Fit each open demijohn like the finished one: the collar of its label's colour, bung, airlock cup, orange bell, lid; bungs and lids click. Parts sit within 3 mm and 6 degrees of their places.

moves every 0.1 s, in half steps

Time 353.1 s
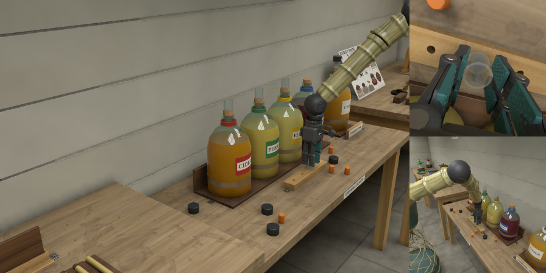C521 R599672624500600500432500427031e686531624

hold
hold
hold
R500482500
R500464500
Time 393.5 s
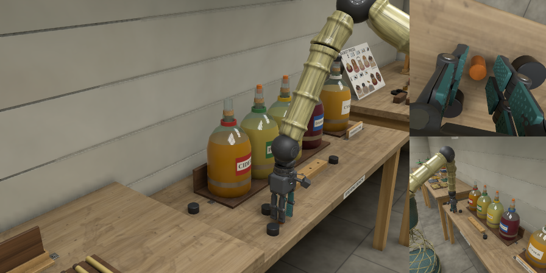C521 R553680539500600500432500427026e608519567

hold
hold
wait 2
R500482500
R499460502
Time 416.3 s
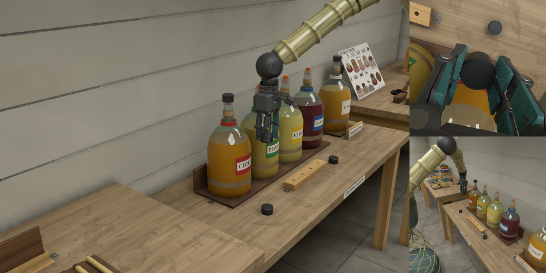C521 R545620572500600500432500427038e646502589

R502422575e545490520
R502422578e544492519
R501426577e538496517
R501426580e535498514
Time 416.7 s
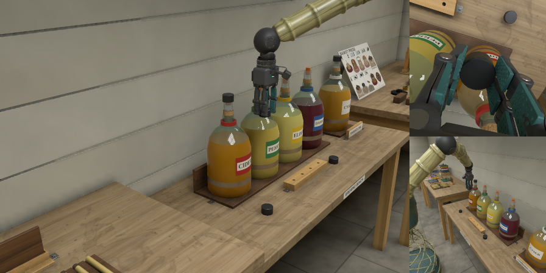C521 R545603589500600499432499427038e656501594

R501428580e530500513
R503430581e526500513
R501432582e519502512
R502434585e514506511
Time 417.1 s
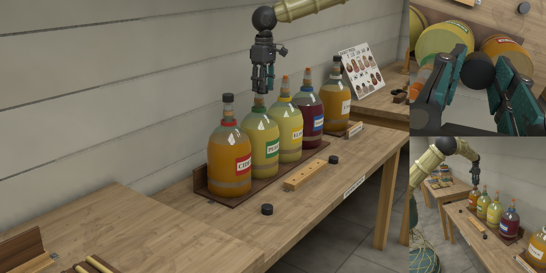C521 R545588607500600499432499427038e661501597

R502440588e509508512
R502448588e503512512
R501464582e499514512
R501482567e496516512
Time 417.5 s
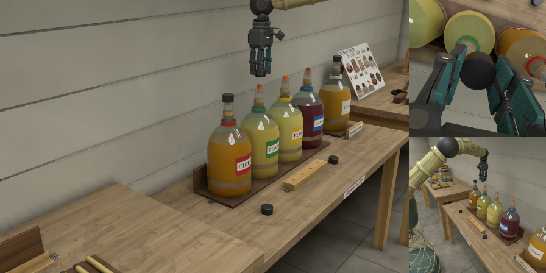C521 R546578626500600499432499427038e662504600

R500502543
R500516523
R499514507
R500504500
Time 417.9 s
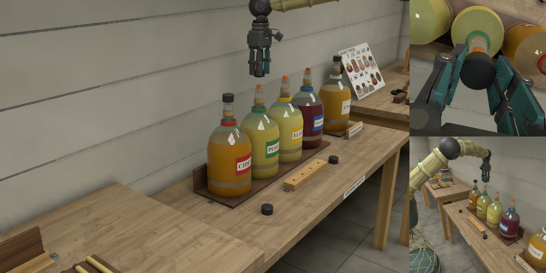C521 R546580630500600500432500427038e662506601

hold
hold
hold
hold
R498516499
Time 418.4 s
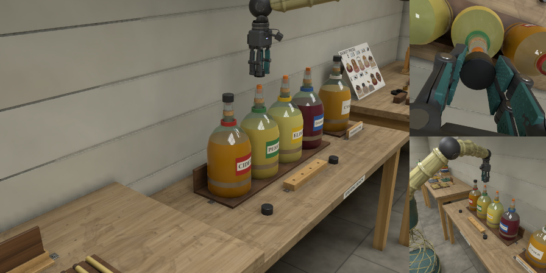C521 R546580630500600500432500427038e662506601

R498532499
R498544499
R498544499e499514512
R500534500e500514510
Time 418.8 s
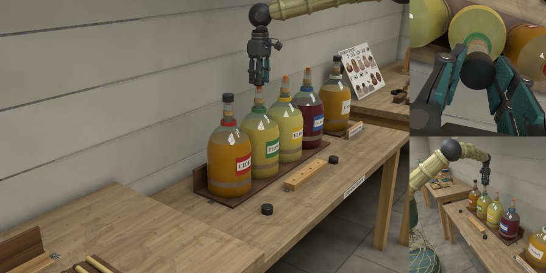C521 R546590630500600500432500427038e661508603

R500522500e501508506
R500516500e500506503
R500512497e500504503
hold
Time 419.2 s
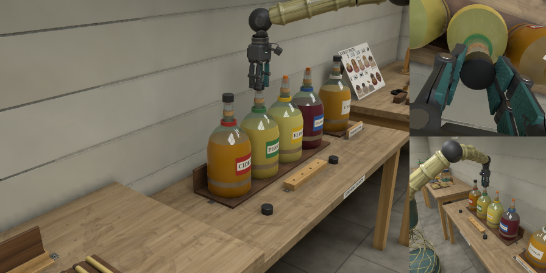C521 R546593630500600500432500427038e660510604

R500502500
hold
R500500500
hold
hold
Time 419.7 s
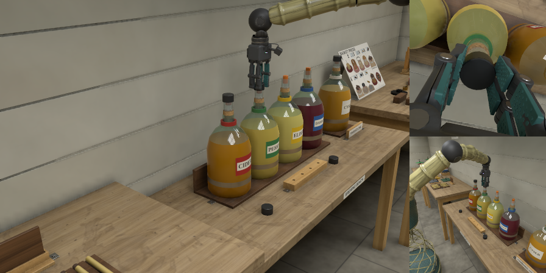C521 R546593630500600500432500427038e660510604

R500500500500500500514
hold
hold
hold
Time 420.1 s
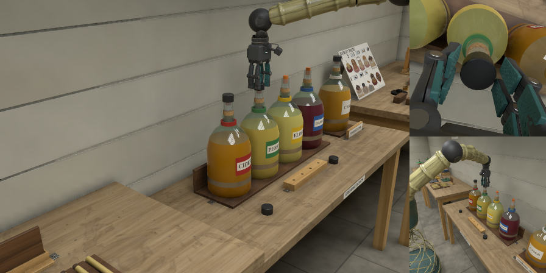C521 R546593630500600500432500427052e660510604

R500494497
R500480497
R501470498
R501474498
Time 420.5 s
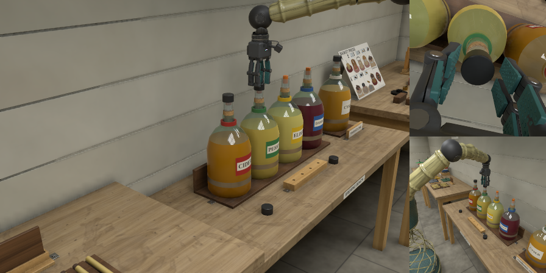C521 R546590630500600500432500427052e661509603

R500484500
hold
hold
R500500497500500500464
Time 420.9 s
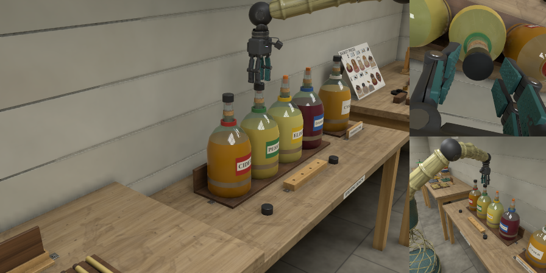C521 R546588630500600500432500427052e661508603

hold
hold
R500500500
hold
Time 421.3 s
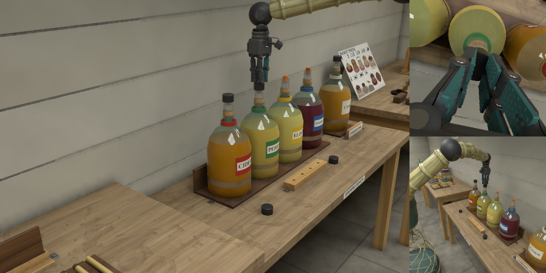C521 R546588630500600500432500427016e661508603

R500506500
R500512500
R500514500
R500516500
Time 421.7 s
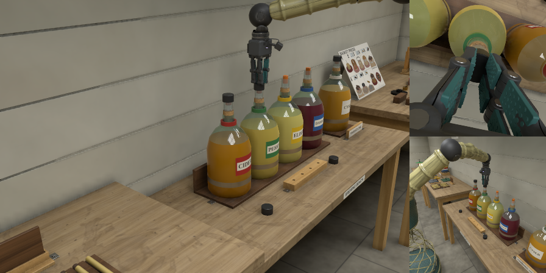C521 R546589630500600500432500427016e661508603

R498522499
R498528499
R499534502e498514509
R499540502e499516512
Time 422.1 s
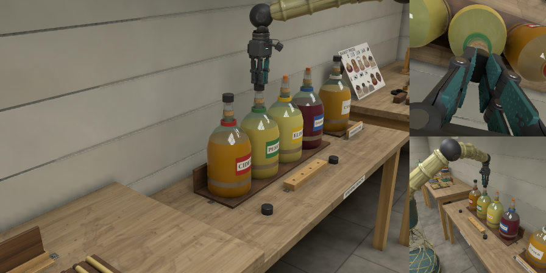C521 R546589630499600500432500427016e661509603

R499542502e497514510
Re497514508
hold
hold
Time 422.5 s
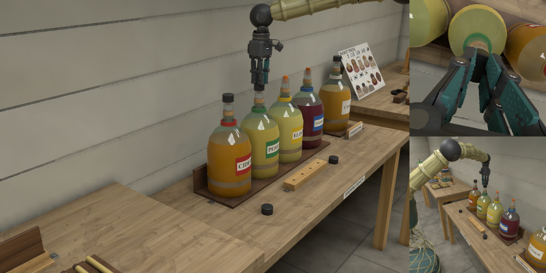C521 R546589630499600501432500427016e661509603

R499520502
R498502499
R501484486
R506470467e515478491
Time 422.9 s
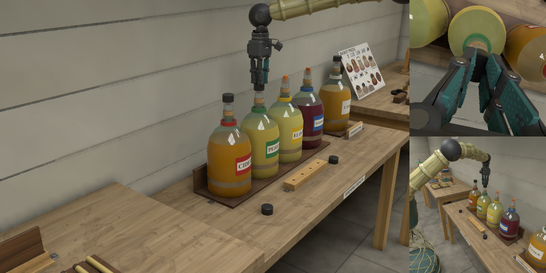C521 R546588629500600500432500427016e661508602

R512470433e522468484
R514486407502500501540e523464477
R513514396500500500540e514468475
R510532396498500499540e503474480
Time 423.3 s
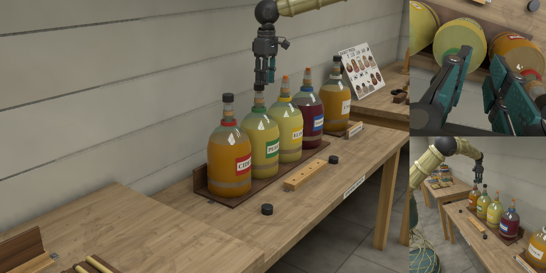C521 R549586611499600501432500427037e665501598

R505552402e492484484
R502566407e483492486
R500576416e474500487
R499582423e467506490
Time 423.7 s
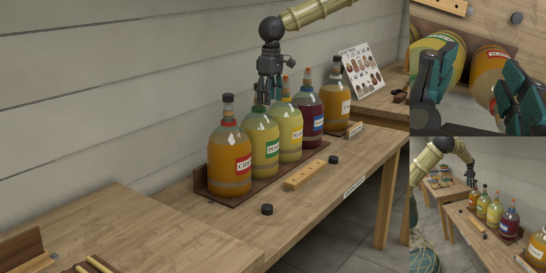C521 R550599591500600500432500427058e662498594

R498588428e461510492
R495592432e453514491
R492594438e447518489
R493596444e445524490
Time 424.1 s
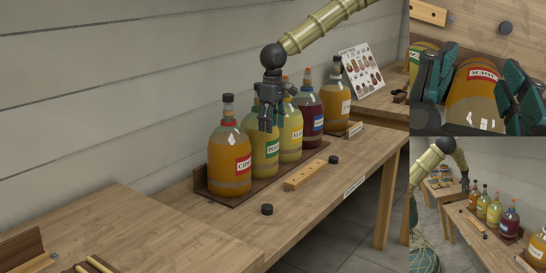C521 R549619576500600500432500427058e651501592

R494598447e440526489
R491600450e437530486
R490604454e433536485
R489606456e431540484
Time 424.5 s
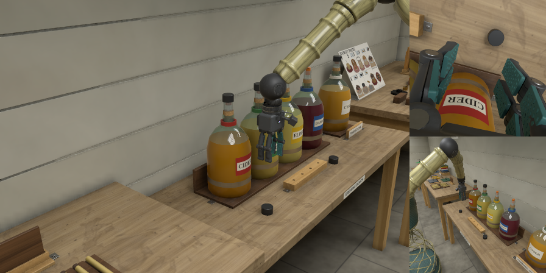C521 R547641565500600500432500427058e637508589

R488604460e430544483
R491604463e431548481
R491594470e438546482
R493584477e445544482
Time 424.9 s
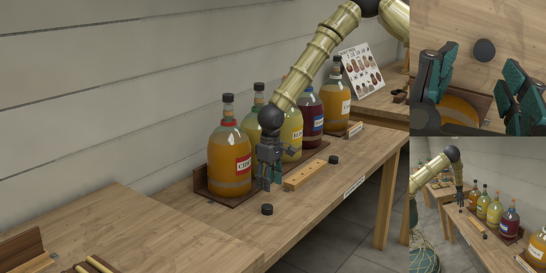C521 R545664558500600500432500427058e622518585

R494560485e461532488
R497538490e476520491
R498516496e489510494
Re498504499
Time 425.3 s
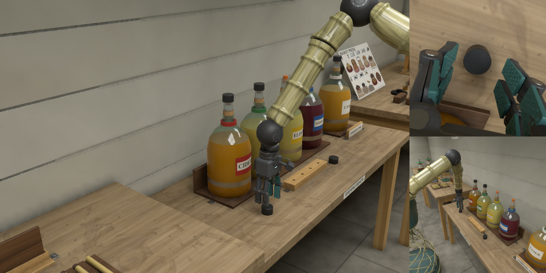C521 R544673555500600500432500427058e616523583

hold
hold
R500516500
R500532500
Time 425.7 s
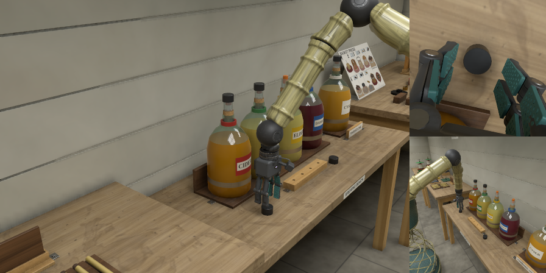C521 R544674555500600500432500427058e616524582

R500536500
R499532502e484522500
R500526500e487518500
R500522500e488514499
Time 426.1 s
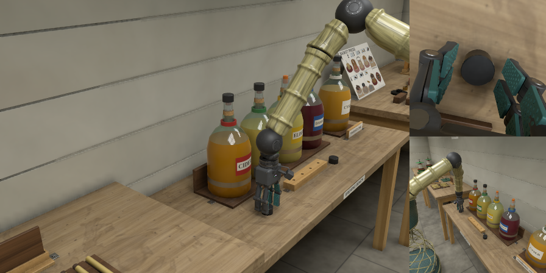C521 R544682555500600500432500427058e612529582

R500512500e494508498
Re498502499
hold
R500500500500500500471
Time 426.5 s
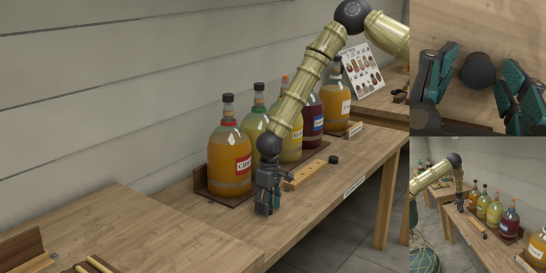C521 R544683556500600500432500427058e612529582

hold
hold
hold
hold
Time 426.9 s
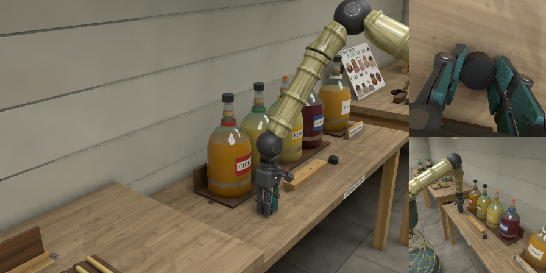C521 R544683556500600500432500427038e612530582

hold
R500482500
R502464504
R510442516e537464514
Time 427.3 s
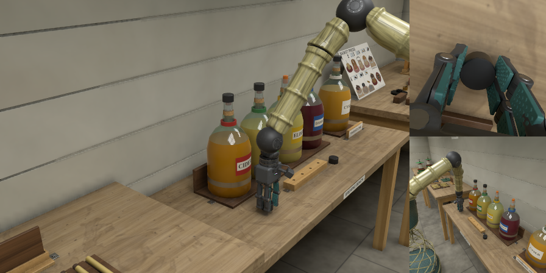C521 R544678556500600500432500427038e613527582

R519428528e554458525
R524416541e569452531
R529412551e577452535
R530406556e584452535
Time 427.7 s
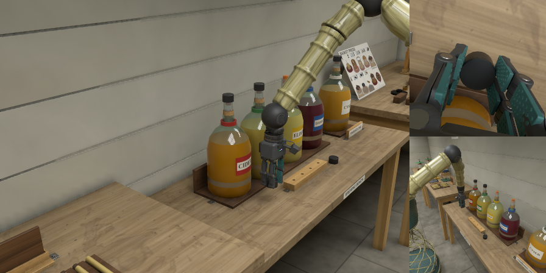C521 R550660566500600500432500427038e628516588

R530410556e584458533
R528410562e583464530
R528412565e585468528
R529416566e581472526
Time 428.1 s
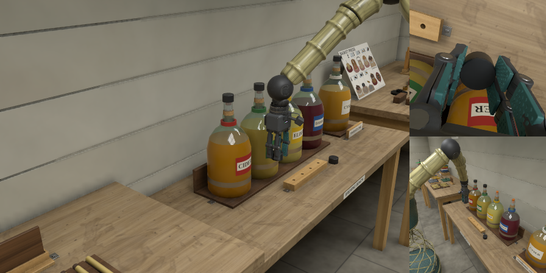C521 R556640579500600499432499427038e646508595

R528416568e578476523
R526416571e575478521
R527420572e570482517
R528424575e567488515
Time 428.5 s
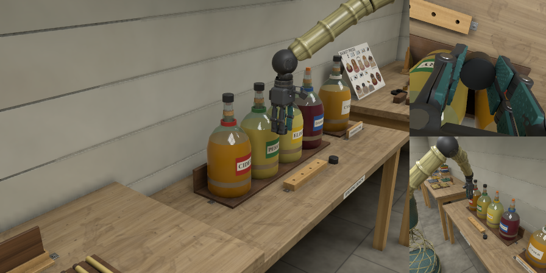C521 R561624593500600499432499427038e664503600

R526424577e563492514
R525426578e559494513
R524428580e553496511
R524430583e547498511
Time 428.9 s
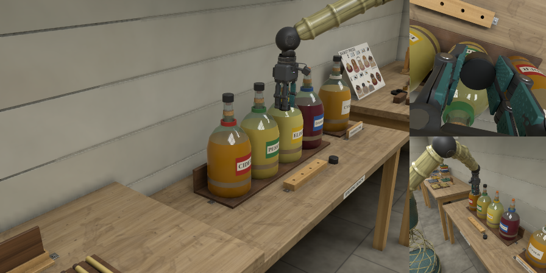C521 R568606612500600499432499427038e677502603

R523434584e540500511
R522436588e535504510
R521440590503500500500e528506509
R521442593e523508510
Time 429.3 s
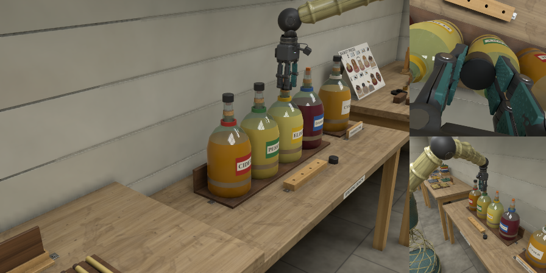C521 R573592632500600500432500427038e685503606

R518446593e514510511
R518450598e506514512
R516458599e499516512
R514468592e492520514
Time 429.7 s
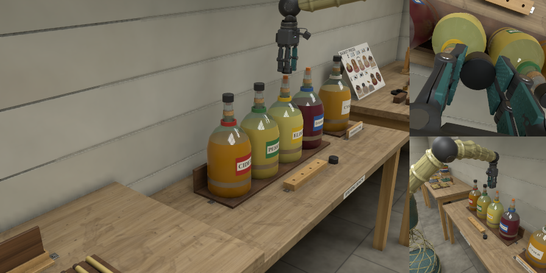C521 R577582654500600499432499427038e687506608

R510478579
R504490556
R501500534
R500504516
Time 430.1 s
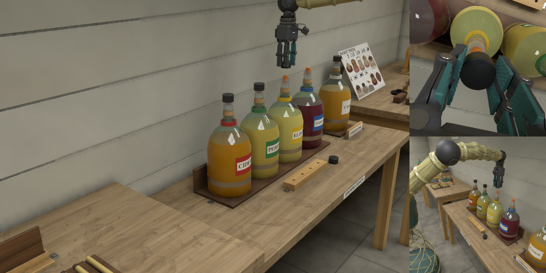C521 R578580665500600500432500427038e685510611

hold
hold
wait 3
R498498499
R497498498
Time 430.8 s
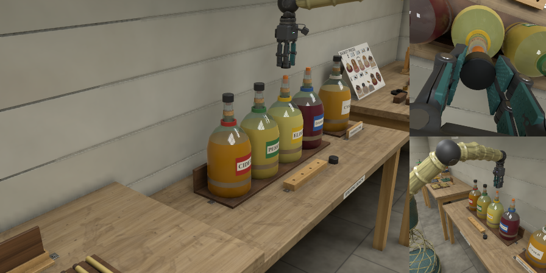C521 R578580665500600500432500427038e685510611

hold
hold
hold
R501516498
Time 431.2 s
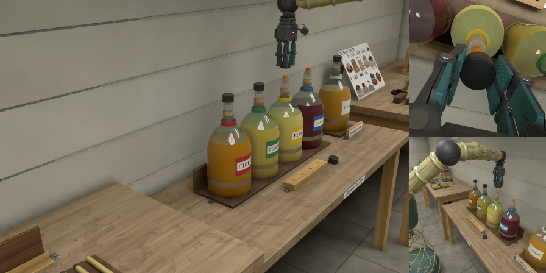C521 R578580665500600500432500427038e684510611

R503534500
R502544501
R500542500e503516512
R500534497
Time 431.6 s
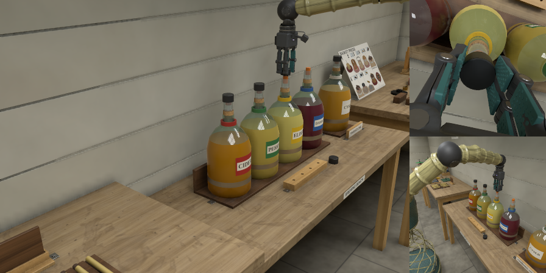C521 R578589665500600500432500427038e685512613

R500524500
R500514500
R500512500
hold
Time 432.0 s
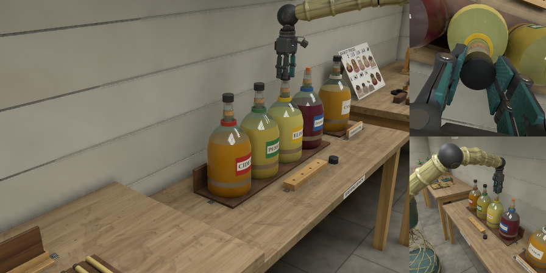C521 R578593665500600500432500427038e685514614

hold
hold
R498502499500500500514
hold
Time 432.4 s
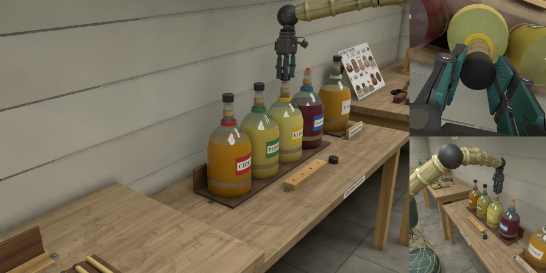C521 R578593665500600500432500427038e685514614

hold
hold
R501494498
R500482497
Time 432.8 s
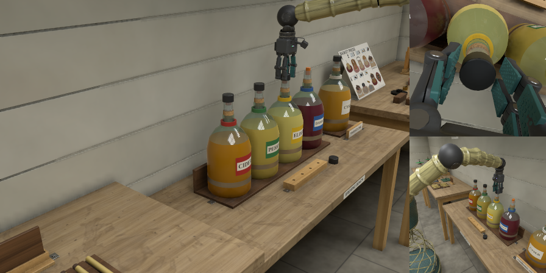C521 R578593665500600500432500427052e685514614

R500472497
R500472497
R498480499
R498490499
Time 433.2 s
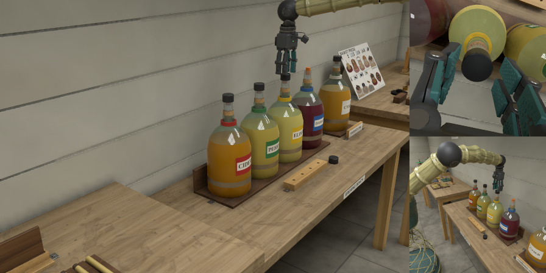C521 R578588665500600500432500427052e685512612

R498498499
hold
R498500499500500500464
hold
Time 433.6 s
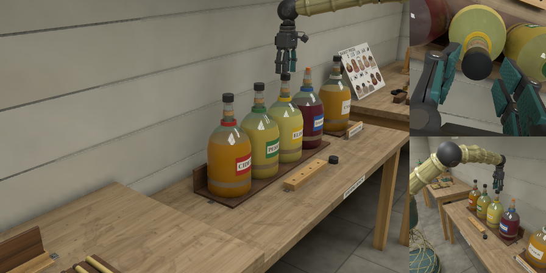C521 R578588665500600500432500427047e685512612

hold
hold
hold
hold
R501502498
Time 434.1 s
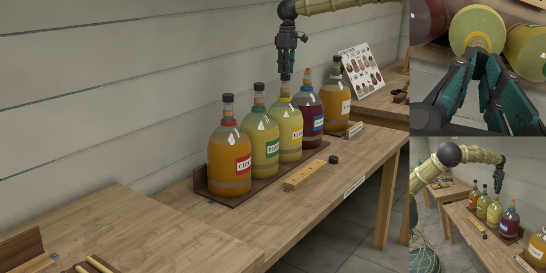C521 R578588665500600500432500427016e685512612

R501508498
R498514499
R498516499e501510508
R498522499
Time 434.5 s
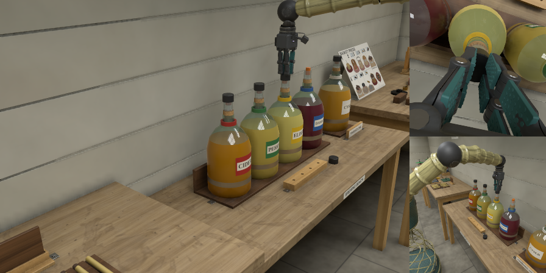C521 R578589665500600500432500427016e685512613

R499528502
R499534502
R499540502
R499542502
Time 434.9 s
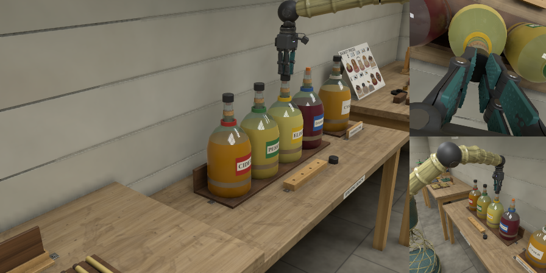C521 R578589664499600501432500427016e685512613

hold
hold
R499522502
R500502500
R512484494
